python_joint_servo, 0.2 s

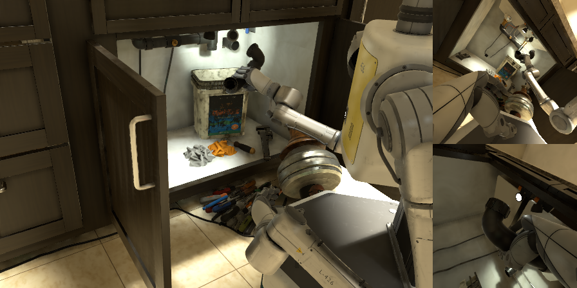R joints -17 19 24 110 -18 7 12, 483 -600 363, 81 -53 -26, 47 31 83, 0, tips 18 44 130, 24 63 132, 4 50 132, -11 54 128. L joints -19 22 -31 135 76 -60 17, 232 -33 233, -57 -79 -24, -81 59 -2, 71, tips 11 -7 134, 25 -94 135, 6 -95 135, -11 -95 131. Torso joints 225. Base. Camera 256 788 820, 18 -87 -47, -97 -23 4
right.servo_j([-0.295, 0.329, 0.421, 1.927, -0.310, 0.130, 0.206])
right.gripper.move(0.000)
right.move_thumb(0.018, 0.044, 0.130)
right.move_index(0.024, 0.063, 0.132)
right.move_middle(0.004, 0.050, 0.132)
right.move_ring(-0.011, 0.054, 0.128)
left.servo_j([-0.339, 0.377, -0.549, 2.357, 1.319, -1.048, 0.303])
left.gripper.move(0.071)
left.move_thumb(0.011, -0.007, 0.134)
left.move_index(0.025, -0.094, 0.135)
left.move_middle(0.006, -0.095, 0.135)
left.move_ring(-0.011, -0.095, 0.131)
torso.move(0.225)
base.move(0.000, 0.000, 0.000)

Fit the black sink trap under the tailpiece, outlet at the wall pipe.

right.servo_j([-0.209, 0.386, 0.482, 1.846, -0.202, -0.013, 0.315])
right.move_thumb(0.012, 0.076, 0.113)
right.move_index(0.023, 0.051, 0.128)
right.move_middle(0.005, 0.040, 0.127)
right.move_ring(-0.011, 0.052, 0.128)
left.servo_j([-0.337, 0.378, -0.549, 2.359, 1.316, -1.051, 0.307])
